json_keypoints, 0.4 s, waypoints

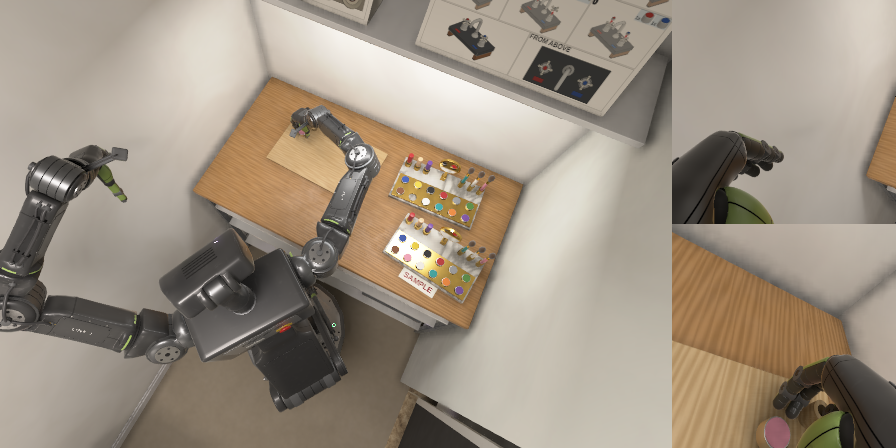R 616 -421 36, 0 0 -100, 98 19 0, 40, tips 15 19 124, 24 75 125, 7 75 125, -10 40 66, -21 39 60. L 401 128 535, 0 0 -100, -100 0 0, 96, tips 15 12 123, 21 -106 124, 4 -106 125, -13 -107 122, -28 -104 102. Base. Camera -180 -152 1304, 28 -15 -95, -48 -88 0
{"right": {"points": [616.4, -420.5, 156.4, 586.5, -426.5, 36.4, 645.9, -414.8, 36.3], "thumb": [15.1, 19.1, 123.9], "index": [23.7, 74.7, 125.3], "middle": [6.5, 74.5, 125.4], "ring": [-10.0, 40.0, 65.9], "little": [-21.5, 39.5, 59.6]}, "left": {"points": [401.5, 128.7, 654.6, 343.4, 128.4, 534.6, 459.4, 128.0, 534.6], "thumb": [15.0, 12.0, 123.1], "index": [21.1, -105.6, 124.2], "middle": [4.0, -106.2, 125.3], "ring": [-12.5, -106.9, 121.5], "little": [-28.1, -104.4, 102.2]}, "base": [0.0, 0.0, 0.000]}

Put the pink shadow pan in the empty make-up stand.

{"right": {"points": [616.3, -420.9, 152.9, 586.5, -427.0, 33.0, 645.9, -415.2, 32.9], "thumb": [15.3, 19.2, 123.9], "index": [23.7, 75.5, 125.2], "middle": [6.6, 74.4, 125.4], "ring": [-10.0, 40.0, 65.8], "little": [-21.0, 39.5, 59.4]}, "left": {"points": [401.1, 128.9, 654.7, 343.1, 128.6, 534.7, 459.1, 128.2, 534.7]}}
